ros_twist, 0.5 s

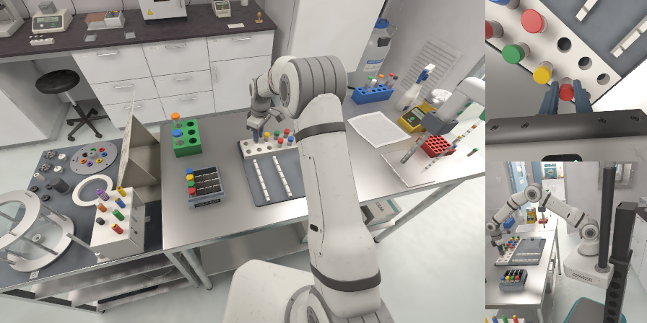R 646 252 58, 0 0 -100, -95 32 0, 21. Base. Head 13 51. Camera -2 167 700, 61 14 -78, 23 -97 0

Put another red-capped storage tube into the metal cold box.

twist: {linear: {x: -0.012, y: 0.008, z: 0.092}, angular: {x: 0.00, y: 0.00, z: 0.00}}
gripper: {position: 0.016}
cmd_vel: {linear: {x: 0.000, y: 0.000}, angular: {z: 0.000}}
head: {pan: 0.00, tilt: 0.00}
